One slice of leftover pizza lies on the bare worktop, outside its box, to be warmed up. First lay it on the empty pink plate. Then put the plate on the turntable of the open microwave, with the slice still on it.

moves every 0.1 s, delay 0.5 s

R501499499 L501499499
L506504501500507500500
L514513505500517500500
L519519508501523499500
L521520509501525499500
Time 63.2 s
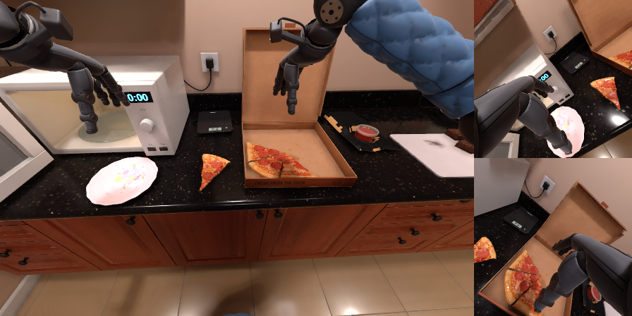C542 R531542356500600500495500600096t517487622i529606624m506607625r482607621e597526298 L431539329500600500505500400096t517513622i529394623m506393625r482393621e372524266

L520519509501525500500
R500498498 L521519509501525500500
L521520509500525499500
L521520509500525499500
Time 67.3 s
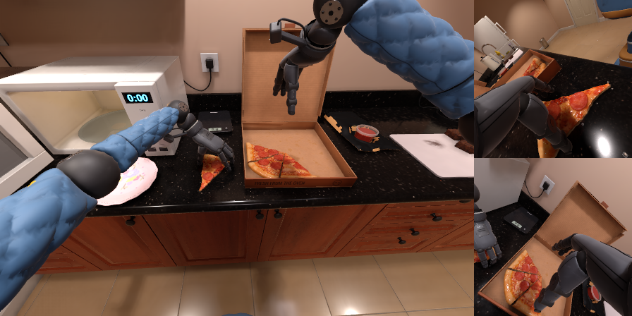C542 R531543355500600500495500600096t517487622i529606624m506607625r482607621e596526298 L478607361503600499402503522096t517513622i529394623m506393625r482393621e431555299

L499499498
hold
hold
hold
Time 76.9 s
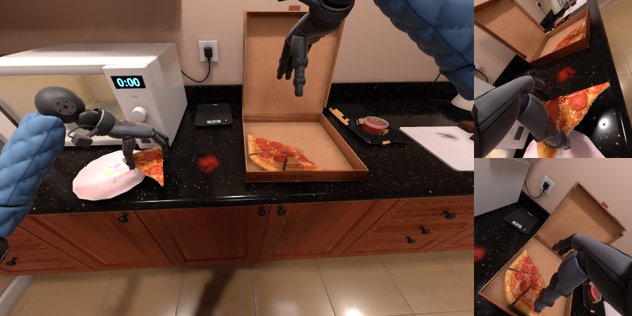C542 R531530351500600500495500600096t517487622i529606624m506607625r482607621e595520297 L430582343502600502428503431081t516508623i527415625m506406624r482398621e383575267

L469507501
L479507500500498500500
L491502499
L499499499
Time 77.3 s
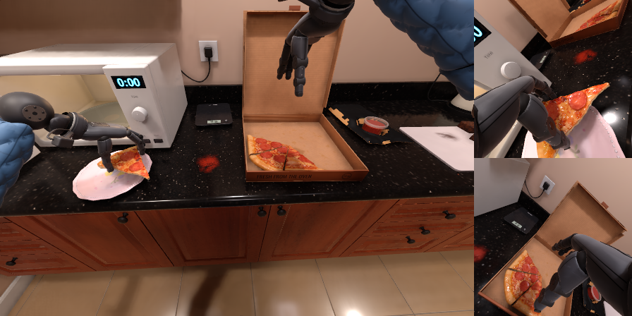C542 R531530351500600500495500600096t517487622i529606624m506607625r482607621e595520297 L411583344502600503449503414081t516508623i527415625m506406624r482398621e376574259

hold
hold
hold
hold
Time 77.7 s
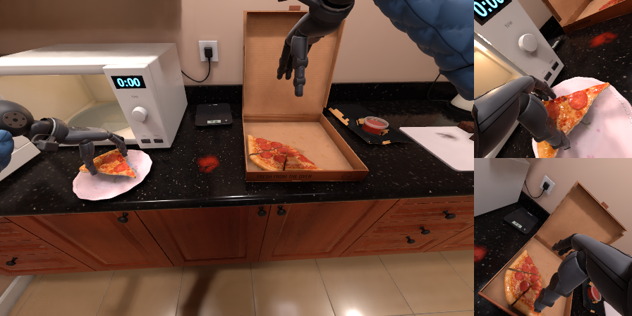C542 R531530351500600500495500600096t517487622i529606624m506607625r482607621e595520297 L400587345502600503457503410081t516507623i527415625m506406624r482398621e374573255

L502498500
hold
L502498500
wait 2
L500504498
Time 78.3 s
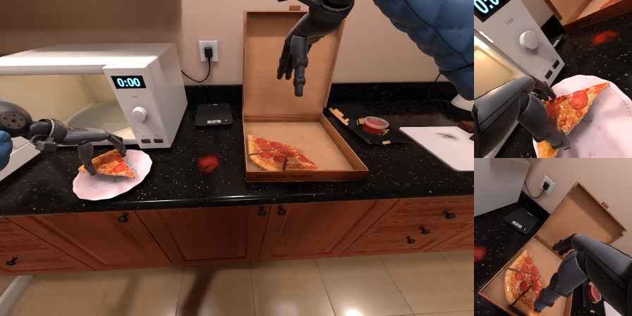C542 R531530351500600500495500600096t517487622i529606624m506607625r482607621e595520297 L400587345501600503457503410081t516507623i527415625m506406624r482398621e374573256

L500508498
L500509498
L501507499
L501505499
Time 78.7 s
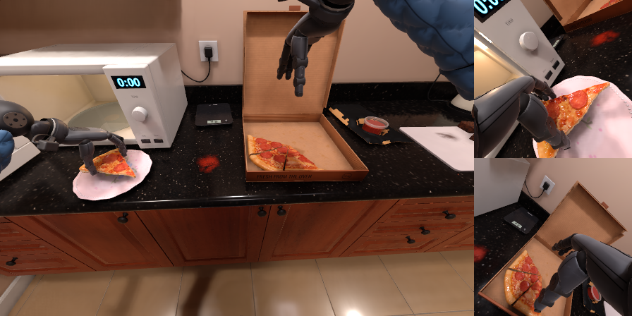C542 R531530351500600500495500600096t517487622i529606624m506607625r482607621e595520297 L400586345501600503457503410081t516507623i527415625m506406624r482398621e374573256

L501503499
Lt500493502i500499501m500500501r500500501
Lt500500501i501489501m500493501r500497500
Lt500505499i502481499m500489500r500496500
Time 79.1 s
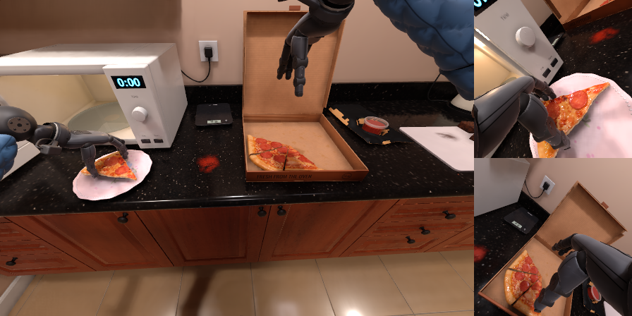C542 R531530351500600500495500600096t517487622i529606624m506607625r482607621e595520297 L400590345501600503457503410081t516507623i527415625m506406624r482398621e374575254

Lt500507498m500490499r500497500
Li501492498
hold
hold
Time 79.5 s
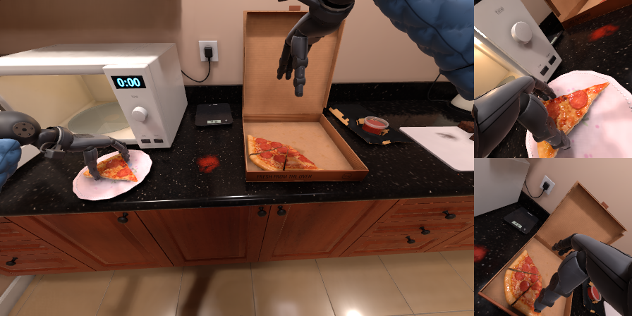C542 R531530351500600500495500600096t517487622i529606624m506607625r482607621e595520297 L400592345501600503457503410082t517507623i527412625m506404625r482397621e374575254

hold
hold
hold
hold
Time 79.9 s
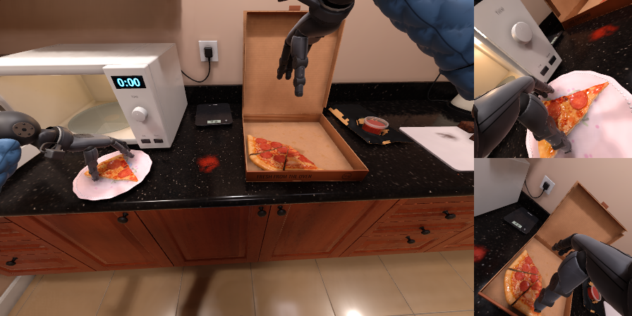C542 R531530351500600500495500600096t517487622i529606624m506607625r482607621e595520297 L400592345501600503457503410096t516513622i529394624m506393624r482393621e374575254

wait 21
L500497499
L500488498502500499500
L500479496504500499500t500490502i500503501m500503500r500503500
L499477487506502498500t500489502i499508501m500509500r501508500
L496481476507505497500t500491502i500504501m500502500r501506500
L494488467508508496500t501479502i499509503m500506501r501506500
L493492461509510496500t500499500i500504500m500505500r500503500
L493495459509510496500t500492501i500506501m500504501r500503500e491506455
L494497459509509495500t500509499i501495499m500501500r500501500e499514457
